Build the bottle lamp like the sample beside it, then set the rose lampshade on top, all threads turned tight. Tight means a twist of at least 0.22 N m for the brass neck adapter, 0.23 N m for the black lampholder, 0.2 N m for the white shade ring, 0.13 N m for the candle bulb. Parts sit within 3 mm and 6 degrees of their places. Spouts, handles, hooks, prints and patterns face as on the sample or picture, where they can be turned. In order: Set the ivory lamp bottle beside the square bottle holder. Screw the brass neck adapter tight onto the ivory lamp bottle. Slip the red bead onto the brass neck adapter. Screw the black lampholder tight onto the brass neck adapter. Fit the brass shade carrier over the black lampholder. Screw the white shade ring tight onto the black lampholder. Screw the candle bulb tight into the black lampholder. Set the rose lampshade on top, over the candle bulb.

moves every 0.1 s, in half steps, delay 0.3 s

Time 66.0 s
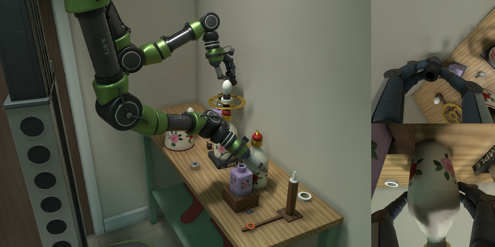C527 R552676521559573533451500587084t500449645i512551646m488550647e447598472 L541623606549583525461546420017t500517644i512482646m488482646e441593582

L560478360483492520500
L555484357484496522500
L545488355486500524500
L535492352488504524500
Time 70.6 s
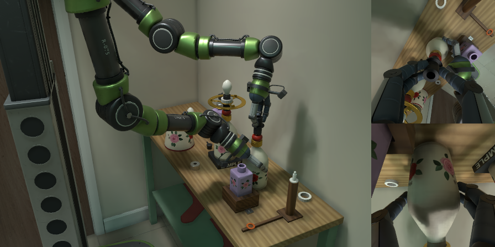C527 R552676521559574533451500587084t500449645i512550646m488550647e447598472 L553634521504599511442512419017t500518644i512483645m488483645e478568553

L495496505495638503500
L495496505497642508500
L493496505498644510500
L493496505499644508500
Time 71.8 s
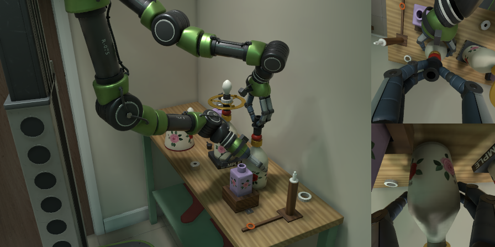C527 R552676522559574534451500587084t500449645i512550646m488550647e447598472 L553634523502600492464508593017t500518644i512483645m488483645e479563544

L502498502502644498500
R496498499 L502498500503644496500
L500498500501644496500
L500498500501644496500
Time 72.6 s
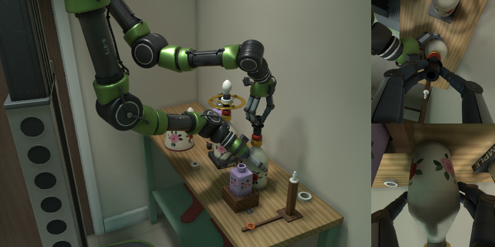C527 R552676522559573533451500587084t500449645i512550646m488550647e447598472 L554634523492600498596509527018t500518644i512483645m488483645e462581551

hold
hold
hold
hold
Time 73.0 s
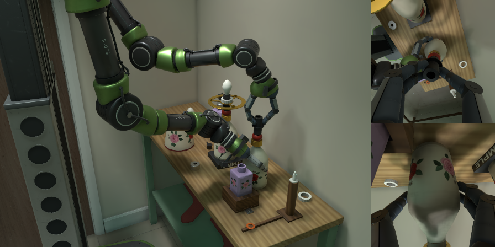C527 R552676522559573533451500587084t500449645i512550646m488550647e447598472 L554634522493600501599507485018t500518644i512483645m488483645e459583554

hold
L500498502t500491497i500508497m500507498
Lt500499500i500501500m500501500
Lt500502500i500499500m500499500
L500498502500492500500t500503500i500498500m500498500
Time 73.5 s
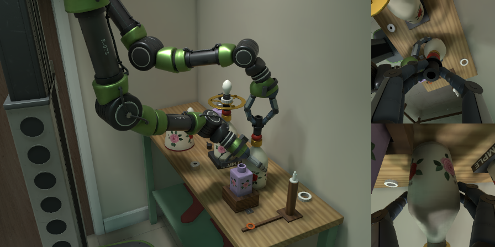C527 R552676522559574534451500587084t500449645i512551646m488550647e447598472 L554634522493600501598507484020t500519645i512481646m488482646e459583554

L498498502502456500500t500504500i500497500m500497500
L495498503502414500500t500507500i500493500m500493500
L493498503502380500500t500507500i500492500m500492500
L495498503500362498500i500493500m500492500
L495498503500356498500t500503501i500497501m500496501
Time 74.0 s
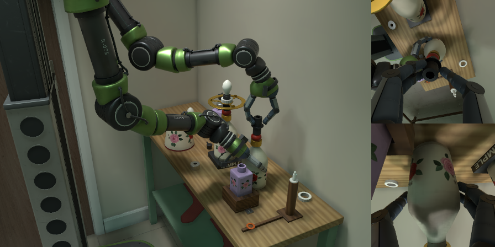C527 R552676522559574533451500587084t500449645i512551646m488550647e447598472 L554634522492600500600508502028t500523645i512478646m488478646e460583553

L497498504502354498500m500499501
L497498504502354498500
L497496504502354500500t500501500m500501500
L495496503502354500500
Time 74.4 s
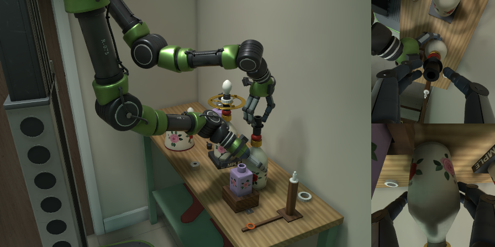C527 R552676521559574533451500587084t500449645i512550646m488550647e447598472 L553634523494600494571508570040t500528645i512472647m488471647e464578548

L495496503502354500500
L493496503502354500500
L493496503502356500500
L493496503502356502500
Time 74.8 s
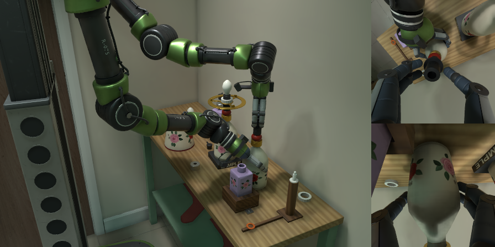C527 R552676522559573533451500587084t500449645i512550646m488550647e447598472 L553634522500600492500508600040t500529645i512472647m488472647e474568544

L493496503502356502500
L493496503502354502500
L491496503502354502500
L494496501500354502500
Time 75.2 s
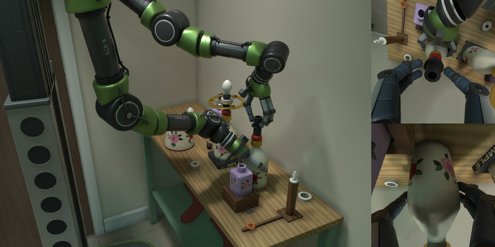C527 R552676522559573533451500587084t500449645i512550646m488550647e447598472 L553634522506600495423508564040t500529645i512472647m488472647e484556544

L494496501500354502500
L494496499500354502500
L494496499500354502500
L494496499498354502500
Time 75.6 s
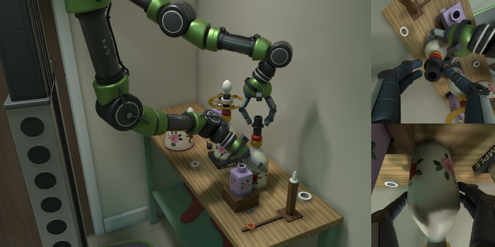C527 R552676522559573533451500587084t500449645i512550646m488550647e447598472 L553634522508600501401508490040t500529645i512472647m488472647e486555548

L494496499498354500500
L496498499498354500500
L496498499498354500500
L498498500498354500500
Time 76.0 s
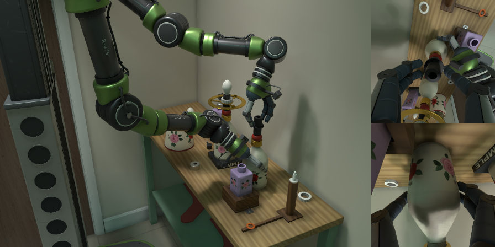C527 R552676522559573533451500587084t500449645i512550646m488550647e447598472 L553634522505600506430508429040t500529645i512472647m488472647e479566554

L498498500498354500500
L498496500498356500500
L498496500498356500500
L500498500498356498500
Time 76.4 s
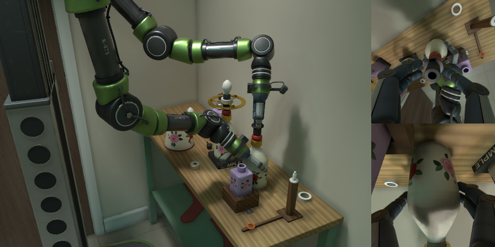C527 R552676522559573533451500587084t500449645i512550646m488550647e447598472 L553634522500600508502508400040t500529645i512472647m488472647e469577557

L500498500498362498500
L500498498499398496500
hold
L498496498498476498500
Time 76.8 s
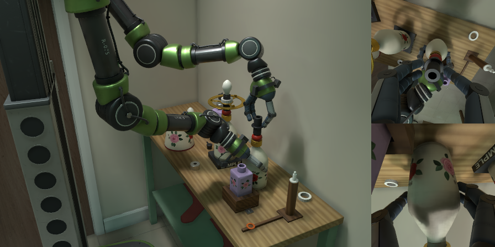C527 R552676522559573533451500587084t500449645i512550646m488550647e447598472 L553634522494600506572509431040t500529645i512472647m488472647e461582557

hold
hold
hold
L496500501t500496500i500505500m500504500
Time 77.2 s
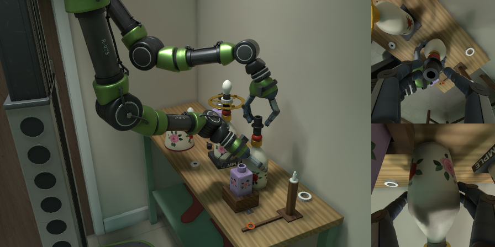C527 R552676522559573533451500587084t500449645i512550646m488550647e447598472 L554634522494600503587507451040t500529645i512472647m488472647e460583556

L496502501t500489500i500511500m500511500
Lt500493499i500506499m500505499
Lt500498500i500503500m500502500
Lt500498499i500502499m500502499
L496498501500508500500t500488496i500510497m500509497
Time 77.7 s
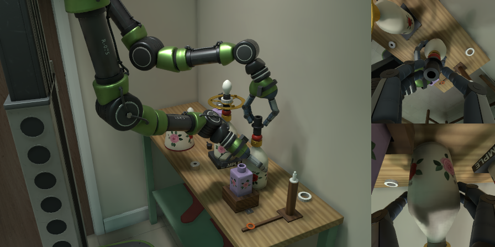C527 R552676522559573533451500587084t500449645i512550646m488550647e447598472 L554634522494600503587507451025t500522645i512479647m488479647e459583556

L496498499500544500500t500498500i500503500m500503500
L494498499500586500500t500502501i500499501m500499501
L494498499500620500500t500493498i500506498m500504499
L494498499500636500500t500482493i500514495m500513496
L496498499498642500500t500475488i500519492m500518493
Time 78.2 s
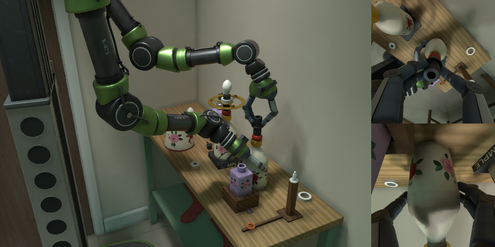C527 R552676522559573533451500587084t500449645i512550646m488550647e447598472 L553634522494600504581507442021t500520645i512481646m488481646e460583556

L496496499498646500500t500477489m500516494
R496498499502500500500 L496496499496646499500i500518493
L496496499496646499500t500479491
L494496501496646501500
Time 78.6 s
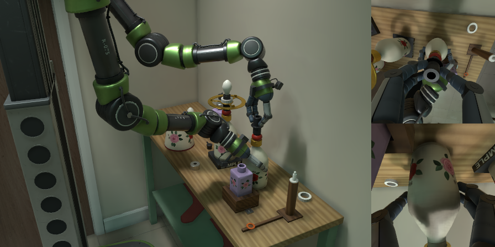C527 R552676522559573533451500587084t500449645i512550646m488550647e447598472 L553635522498600508523509403018t500518644i512483646m488483645e467578557

L494496501498646502500
L493496503498646502500
L493496503498646502500
L493496503500644502500
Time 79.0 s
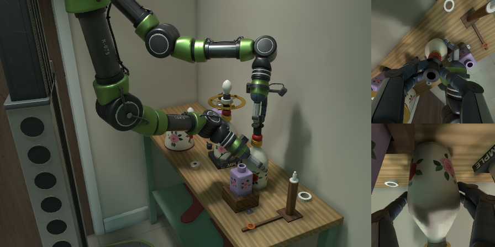C527 R552676521559573533451500587084t500449645i512550646m488550647e447598472 L553635522505600506438508422018t500518644i512483646m488483645e477568554

L493496503500646502500i500517493
L495496503500646502500
L495496503500646502500t500480491
L495496503500646502500
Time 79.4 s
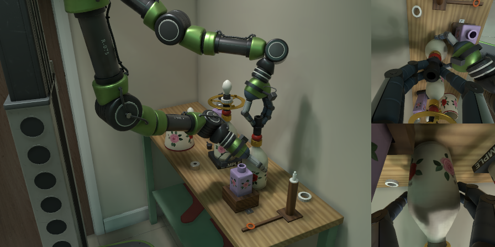C527 R552676521559573533451500587084t500449645i512550646m488550647e447598472 L553635522508600501401508488018t500518644i512483646m488483645e485557549

L497496506502646502500
L497496506502646500500
L497496506502646500500
L497496504502646500500
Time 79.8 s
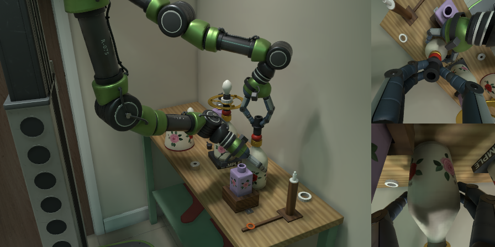C527 R552676521559573534451500587084t500449645i512550646m488550647e447598472 L553635522507600495416508554018t500518644i512483646m488483645e485555544

L497496504502646500500
L500496502502646500500
L500496502502646498500
L500496502502646498500
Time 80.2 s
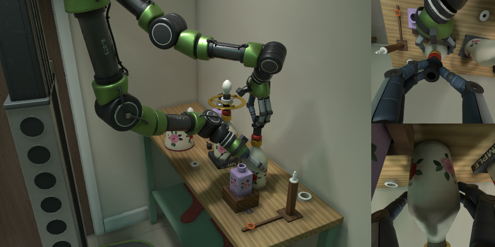C527 R552676522559573534451499587084t500449645i512551646m488550647e447598472 L553635523502600492480508598018t500518644i512483646m488483645e475567544

L500496502502646498500
L498496500502646498500
L498496500503644496500
L498496500501644496500
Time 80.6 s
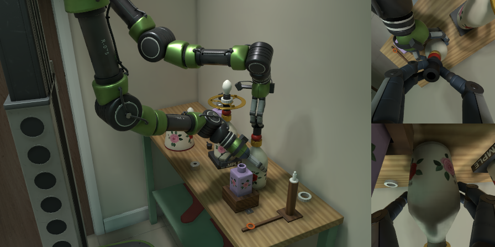C527 R552676522559573534451499587084t500449645i512551646m488550647e447598472 L553635523495600493555509583018t500518644i512483646m488483645e466577548

L500496500501638496500
L500496500501602496500
hold
hold
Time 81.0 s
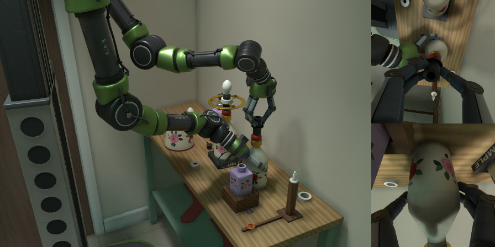C527 R552676522559573534451499587084t500449645i512550646m488550647e447598472 L553635522492600499598508519018t500518644i512483646m488483645e460583553

hold
hold
hold
L498496502500502500500t500485494i500513495m500512496
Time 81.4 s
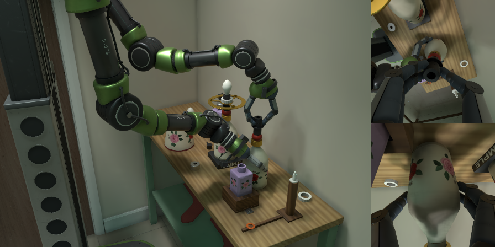C527 R552676522559573534451500587084t500449645i512550646m488550647e447598472 L554635522493600501599507485018t500518644i512483646m488483645e459584554

Lt500495499i500504499m500504499
Lt500501500i500499500m500499500
L496496499500494500500t500502500i500498500m500498500
L496496501500456500500t500503500i500497500m500497500
L497498504500412500500t500504500i500496500m500496500
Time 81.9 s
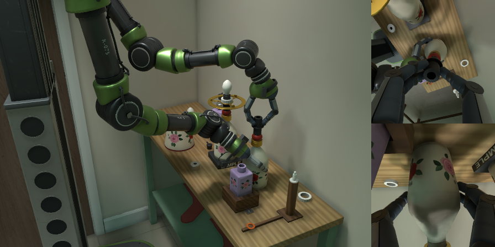C527 R552676522559573533451500587084t500449645i512550646m488550647e447598472 L554635522493600501598507484020t500520645i512482646m488482646e459583554

L497498504500378500500t500507500i500492500m500492500
Rt500531497m500477498 L499498504500362498500
L497498504502358498500t500504501m500495501
L497498504502356498500
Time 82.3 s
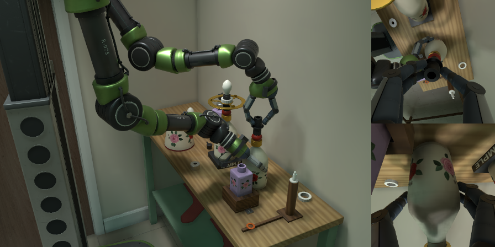C527 R552676522559573533451500587084t500449645i512550646m488550647e447598472 L553635523492600499599508510027t500523645i512479646m488479646e460582552

L498498502502354498500
L498496502502354498500t500501500
L496496501502354498500
L495496503502354500500
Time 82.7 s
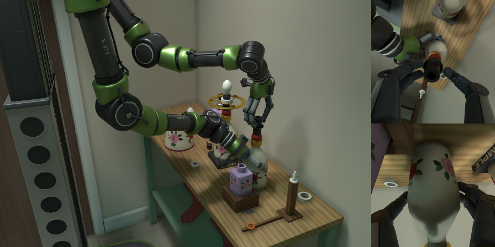C527 R552676522559573534451500587084t500449645i512551646m488551646e447598472 L553635523494600494564508576038t500528645i512473646m488473647e467576547

L493496503502354500500
L493496503502354500500
L493496503502356500500
L494496501502356502500
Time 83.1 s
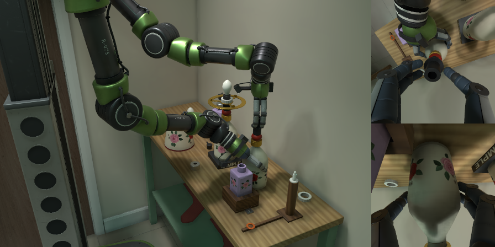C527 R552676522559573534451500587084t500450645i512551646m488551646e447598472 L553635523501600492490508599039t500529645i512473646m488473647e477565544

L494496501502354502500
L494494501502354502500
L494496501500354502500
L494496501500354502500
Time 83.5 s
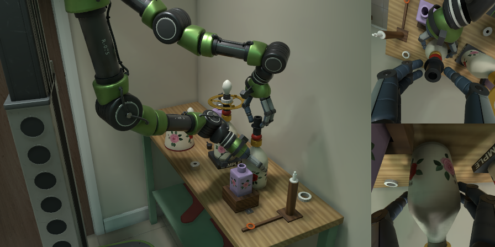C527 R552676522559573534451500587084t500450645i512551646m488551646e447598472 L553635522507600496417508555039t500529645i512473646m488473647e486554544

L492498499498354502500
L494496499498354502500
L494496497498354502500
L496496499498354502500
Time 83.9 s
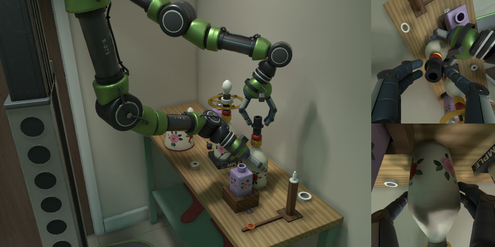C527 R552676522559573534451500587084t500450645i512551646m488551646e447598472 L553635522508600501401508490039t500529645i512473646m488473647e485557549

L496496497498354502500
L496498499498354500500
L498498500498354500500
L498498500498356500500
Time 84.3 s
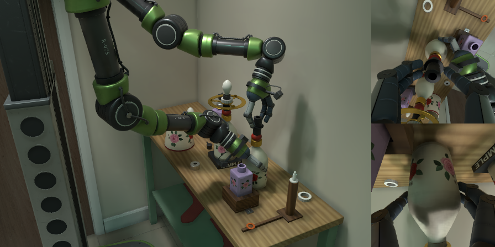C527 R552676522559573534451500587084t500450645i512551646m488551646e447598472 L553635522505600506438508422039t500529645i512473646m488473647e477569555

L498498498498356500500
L498498498498356500500
L500498500500354498500
L500496500498362498500
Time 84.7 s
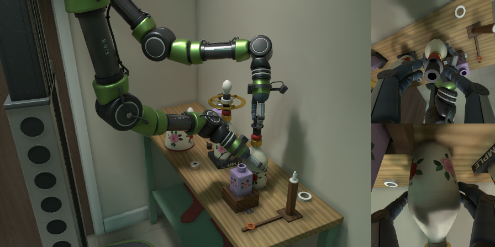C527 R552676522559573534451500587084t500450645i512551646m488551646e447598472 L553635522499600508512508401039t500529645i512473646m488473647e467579557

L500496498498398498500
hold
hold
L498498498500492498500
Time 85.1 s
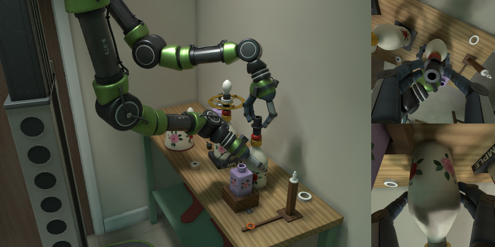C527 R552676522559573534451500587084t500450645i512551646m488551646e447598472 L553635523493600504581508442039t500529645i512473646m488473647e460583556

hold
hold
hold
L496498501t500496500i500503500m500504500
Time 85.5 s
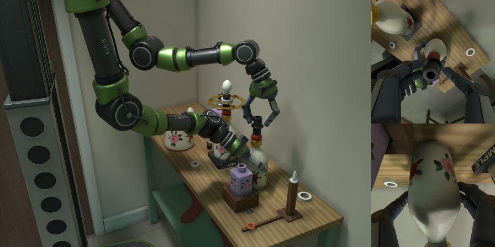C527 R552676522559573534451500587084t500450645i512551646m488551646e447598472 L554634522494600503587507451039t500529645i512473646m488473647e459583556

L494498501t500489500i500511500m500511500
Lt500494499i500504500m500505499
Lt500498500m500503500
Lt500496500i500504500m500504500
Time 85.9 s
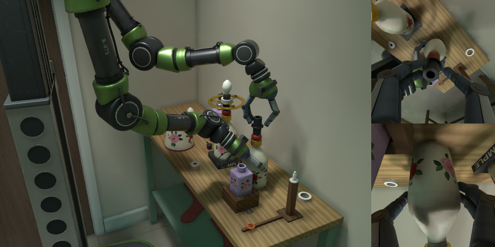C527 R552676522559573534451500587084t500450645i512551646m488551646e447598472 L554634522494600503587507451032t500525645i512475646m488476647e459584556

L498500500500508500500t500490497i500508498m500508498
L496500499500544502500t500498500i500502500m500503500
L496500499500586502500t500497499i500502500m500503499
L494498499500620500500t500489496i500508498m500509497
L494498499500636500500t500479491i500514494m500515494
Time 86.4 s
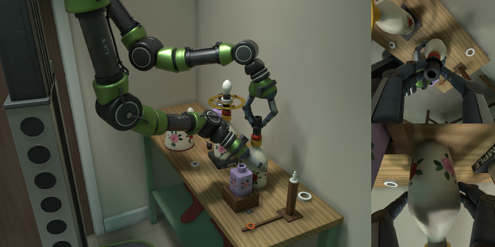C527 R552676522559573534451500587084t500450645i512551646m488551646e447598472 L553634522494600504584507447020t500519645i512481646m488482646e459583556

L494498499498644500500t500478490i500515494m500516494
L494498499498646500500t500479491
L494498499496648501500i500513495
L494498501498646502500
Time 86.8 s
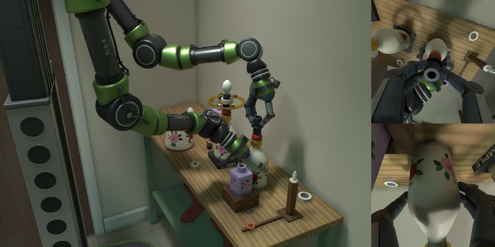C527 R552676522559573533451500587084t500450645i512551646m488551646e447598472 L553635522497600508533509406018t500518644i512483645m488483646e465580557

L493498503498646502500
L493498503498646502500
L493498503498646502500
L493498505499646504500
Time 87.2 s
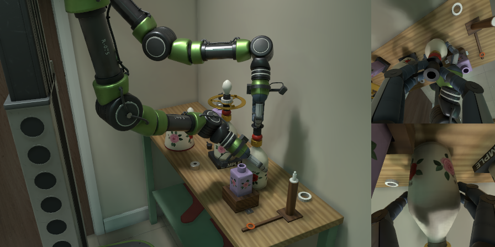C527 R552676521559573533451500587084t500450645i512551646m488551646e447598472 L553635522504600507456508411018t500518644i512483645m488483646e475572555

L493498505499646504500
L493498505502648502500
L493498505502648502500
L495498505502648502500
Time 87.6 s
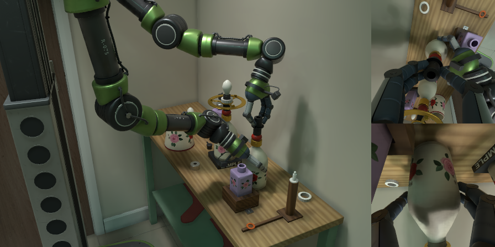C527 R552676521559573533451500587084t500450645i512551646m488551646e447598472 L553635522508600502405508468018t500518644i512483645m488483646e484560551

R502498502 L495498505502646502500
L497498506504646501500
L497498506504646501500
L499498506504646499500
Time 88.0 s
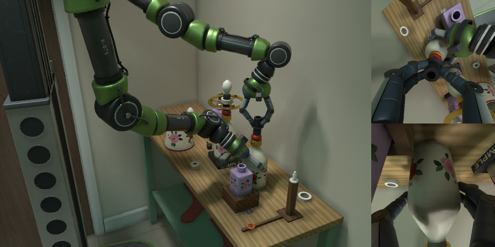C527 R552676522559573534451499587084t500450645i512551646m488551646e447598472 L553635523507600496407508536018t500518644i512483645m488483646e486553545

L499498504502648498500
L499498504502648498500
L500498502502646498500t500481492
L500498502504646499500
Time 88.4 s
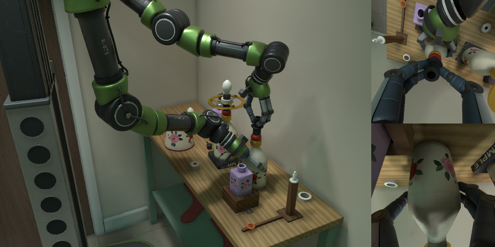C527 R552676522559573534451499587084t500450645i512551646m488551646e447598472 L553635523503600492460508591018t500518644i512483645m488483646e478564544

L500498502504646499500
L500498500502646498500
L498498500500646498500
L498498500500646498500
